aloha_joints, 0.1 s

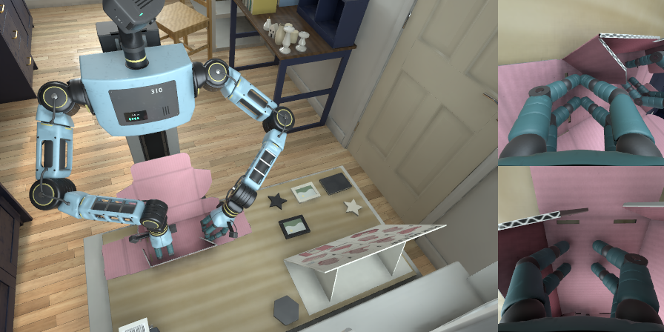R joints 47 23 -69 94 -129 93 62, 427 -59 29, 0 0 -100, -100 -1 0, 30, tips 18 -23 131, 19 23 131, -19 23 131, -19 -23 131. L joints 47 50 -73 101 -93 53 -51, 431 97 38, 1 -56 -83, 1 -83 56, 0, tips 19 5 131, 19 -8 131, -19 -7 131, -19 6 131. Torso joints 678. Base. Camera 934 -27 1051, -57 29 -77, 36 93 8
[0.819, 0.874, -1.282, 1.754, -1.631, 0.933, -0.887, 0.00, 0.019, 0.005, 0.131, 0.019, -0.008, 0.131, -0.019, -0.007, 0.131, -0.019, 0.006, 0.131, 0.815, 0.396, -1.211, 1.635, -2.256, 1.624, 1.083, 0.27, 0.018, -0.023, 0.131, 0.019, 0.023, 0.131, -0.019, 0.023, 0.131, -0.019, -0.023, 0.131, 0.678, 0.000, 0.000, 0.000]

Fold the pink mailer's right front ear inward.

[0.641, 1.118, -1.175, 1.818, -1.282, 0.834, -1.274, 0.00, 0.019, 0.003, 0.130, 0.019, -0.004, 0.129, -0.019, -0.003, 0.129, -0.019, 0.003, 0.129, 0.810, 0.410, -1.210, 1.664, -2.254, 1.629, 1.093, 0.24, 0.018, -0.023, 0.131, 0.019, 0.019, 0.131, -0.019, 0.024, 0.131, -0.019, -0.025, 0.131, 0.677, 0.000, 0.000, 0.000]
